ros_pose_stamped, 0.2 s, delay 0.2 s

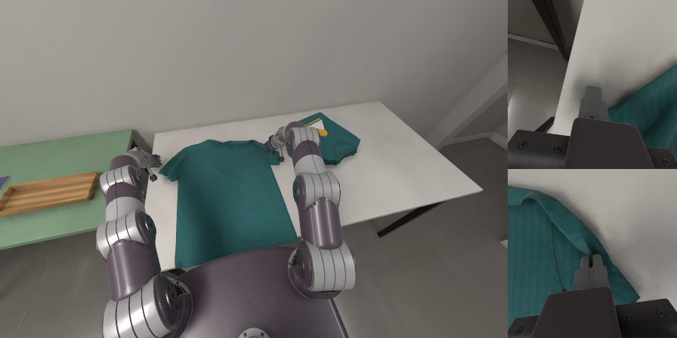R 687 -267 825, 48 10 -87, 19 -98 -1, 3. L 722 340 819, 52 3 -85, 6 -100 0, 0. Base. Camera 18 -17 1562, 60 -14 -79, -23 -97 0
right_pose: {position: {x: 0.6868, y: -0.2673, z: 0.8253}, orientation: {x: -0.963, y: -0.093, z: -0.253, w: 0.029}}
right_gripper: {position: 0.0034}
left_pose: {position: {x: 0.7220, y: 0.3401, z: 0.8193}, orientation: {x: -0.962, y: -0.029, z: -0.272, w: 0.006}}
left_gripper: {position: 0.0000}
base: {forward: 0.0000, left: 0.0000, turn_left: 0.000}

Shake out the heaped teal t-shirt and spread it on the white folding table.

right_pose: {position: {x: 0.6878, y: -0.2683, z: 0.8272}, orientation: {x: -0.962, y: -0.091, z: -0.255, w: 0.027}}
right_gripper: {position: 0.0057}
left_pose: {position: {x: 0.7222, y: 0.3397, z: 0.8220}, orientation: {x: -0.961, y: -0.030, z: -0.274, w: 0.007}}
left_gripper: {position: 0.0004}
base: {forward: -0.0002, left: 0.0000, turn_left: 0.000}
